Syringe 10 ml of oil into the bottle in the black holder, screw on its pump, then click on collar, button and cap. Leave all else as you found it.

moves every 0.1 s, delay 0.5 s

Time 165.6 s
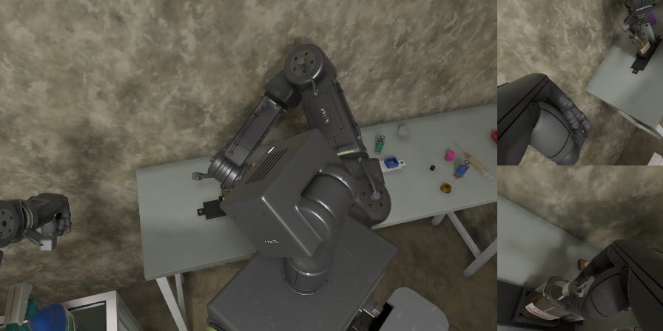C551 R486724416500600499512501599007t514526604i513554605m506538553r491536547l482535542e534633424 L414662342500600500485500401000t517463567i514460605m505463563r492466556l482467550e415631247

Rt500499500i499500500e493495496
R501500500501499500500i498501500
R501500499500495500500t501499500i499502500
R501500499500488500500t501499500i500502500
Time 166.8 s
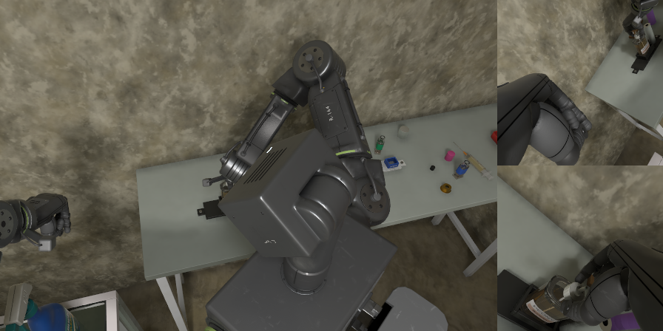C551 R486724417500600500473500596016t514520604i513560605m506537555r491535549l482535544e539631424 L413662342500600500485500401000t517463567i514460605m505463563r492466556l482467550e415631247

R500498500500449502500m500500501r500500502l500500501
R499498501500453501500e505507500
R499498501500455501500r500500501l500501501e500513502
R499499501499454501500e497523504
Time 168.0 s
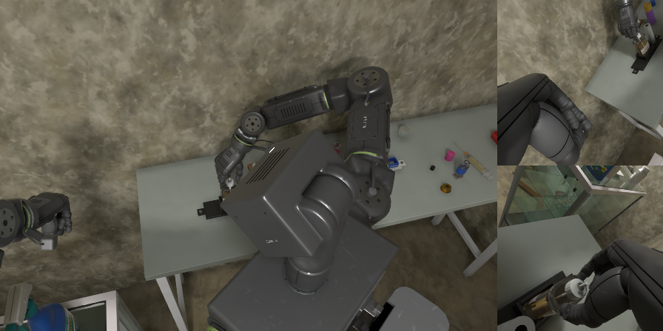C551 R487724417502600501426502433018t513518604i513561605m506536562r492534555l482533550e571651427 L414661343500600500485500401000t517463567i514460605m505463563r492466556l482467550e415631247

R501498500501456500500
Re470477492
hold
hold
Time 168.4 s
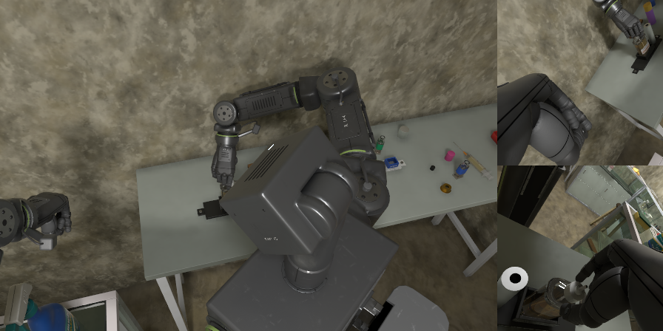C551 R486724417500600499497499400018t513518604i513561605m506536562r492534555l482533550e554654430 L414662343500600500485500401000t517463567i514460605m505463563r492466556l482467550e415631247

hold
hold
hold
hold
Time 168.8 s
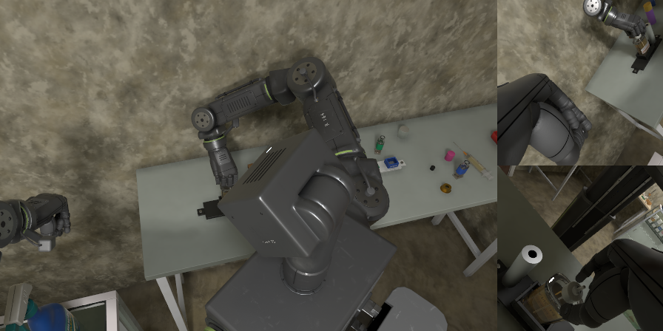C551 R486724416500600499544499410018t513518604i513561605m506536562r492534555l482533550e537645427 L413662342500600500485500401000t517463567i514460605m505463563r492466556l482467550e415631247

hold
hold
hold
hold
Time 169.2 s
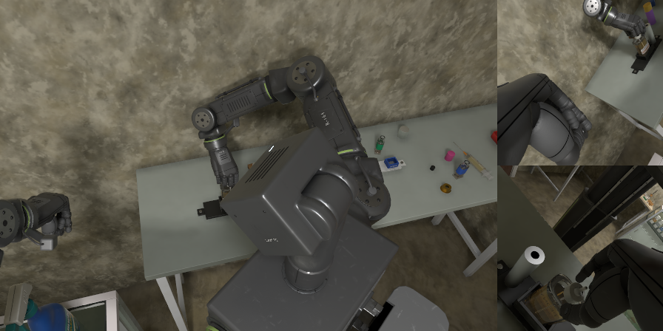C551 R486724417500600500545499410018t513518604i513561605m506536562r492534555l482533550e536644427 L414662343500600500485500401000t517463567i514460605m505463563r492466556l482467550e415631247

hold
hold
hold
hold
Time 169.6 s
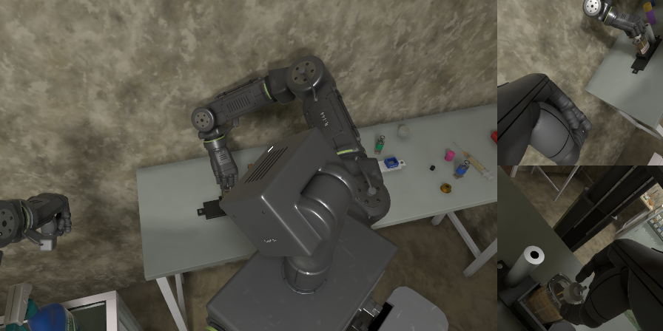C551 R486724417500600500544500410018t513518604i513561605m506536562r492534555l482533550e536644427 L414662343500600500485500401000t517463567i514460605m505463563r492466556l482467550e415631247

hold
hold
hold
hold
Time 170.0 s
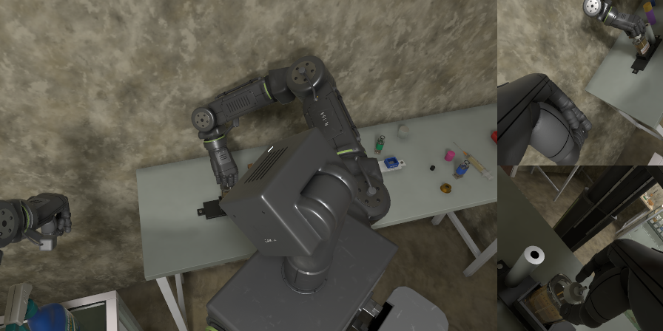C551 R486724417500600500544500410018t513518604i513561605m506536562r492534555l482533550e536644427 L414662343500600500485500401000t517463567i514460605m505463563r492466556l482467550e415631247

hold
hold
hold
hold
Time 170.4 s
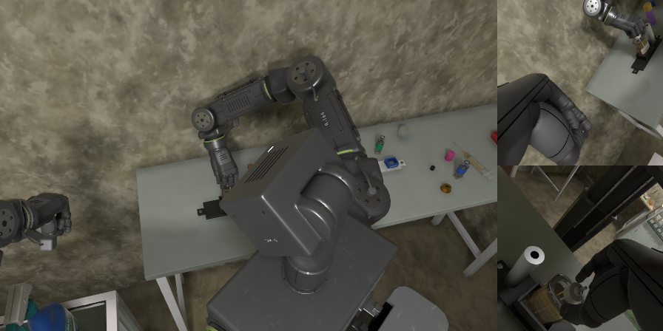C551 R486724417500600500544500410018t513518604i513561605m506536562r492534555l482533550e536644427 L414662343500600500485500401000t517463567i514460605m505463563r492466556l482467550e415631247

hold
Ri500499500
R502500500501500500500t499505500i500495500
hold
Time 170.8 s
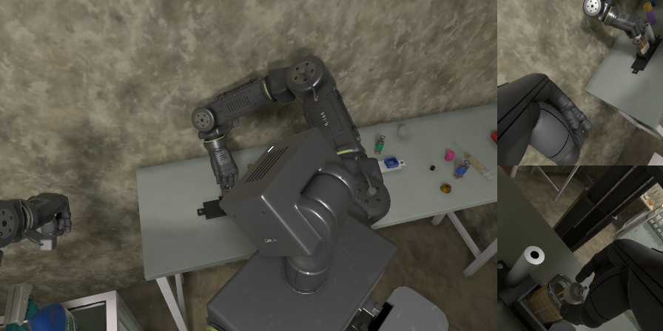C551 R486724417500600500544500410018t513518604i513561605m506536562r492534555l482533550e536644427 L414662343500600500485500401000t517463567i514460605m505463563r492466556l482467550e415631247

Ri500495500
Rt500504500i500495500
Rt500504500i500495500
Ri500499500
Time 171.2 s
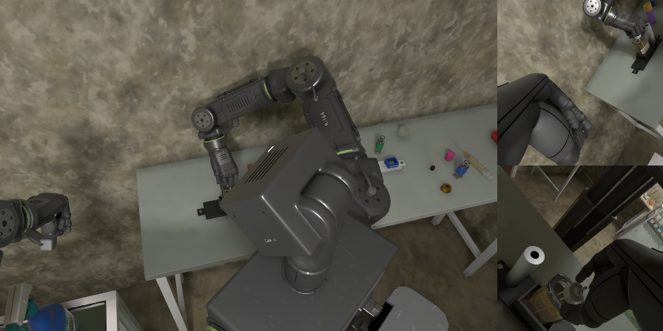C551 R486724417500600500544500410018t513518604i513561605m506536562r492534555l482533550e536644427 L414662343500600500485500401000t517463567i514460605m505463563r492466556l482467550e415631247

Rt501505499i501493498
R501499500500501500500t502518494i503480493m500500498r500500498l500500498
R501499500500506500500t504529487i506470485m500500497
R501499499500513500500t504533484i507467482r500500498l501500498
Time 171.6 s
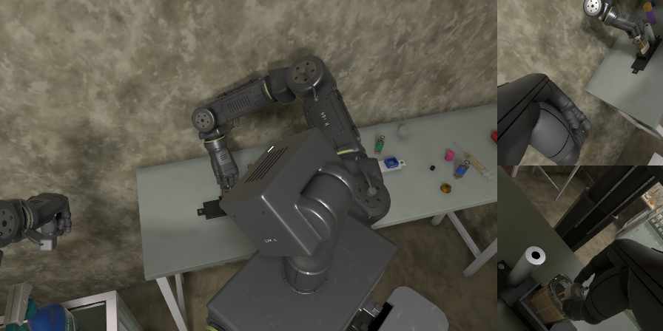C551 R487724417500600501544500410010t512523604i513555606m506536562r492534555l482533550e536643427 L414662343500600500485500401000t517463567i514460605m505463563r492466556l482467550e415631247

R501499499500523500500t504534483i507466481m500500497r500500498l501501498
R501499499500533501500t504534482i507466480r500500498e528510506
R501499500500543501500t505534482i507465480m500500497r500500498l500500498e541518507
R501500500500551501500t506535481i507465479r500500498l500500498e552526506
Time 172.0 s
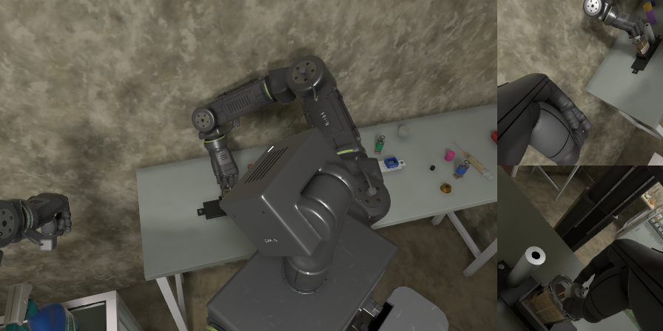C551 R487724417501600500544500410007t513525604i513553605m506537561r492534554l482533549e536643427 L414662343500600500485500401000t517463567i514460605m505463563r492466556l482467550e415631247

R501499500500556500500t508535481m500500497r500500498
R501500500500558500500r500500498l500500498e554516498
R501499500500559500500m500500498r500500498
R501499500500557501500
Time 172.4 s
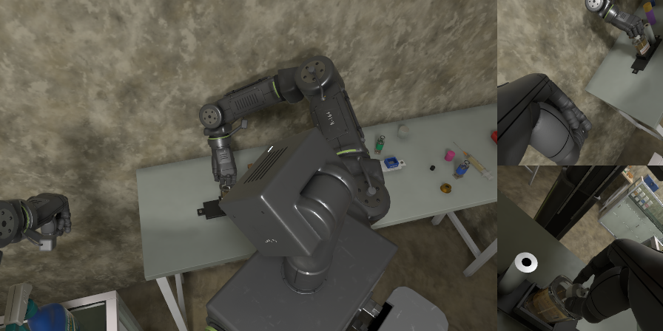C551 R486724417501600500517500401006t511526604i514553605m506537558r492534552l483534547e542644428 L414662342500600500485500401000t517463567i514460605m505463563r492466556l482467550e415631247

R500499500500549501500e536505493
R500500499500539501500t509535481m500501499r500501499l500501499
R500500499500531501500e519508495
R501500499500529500500
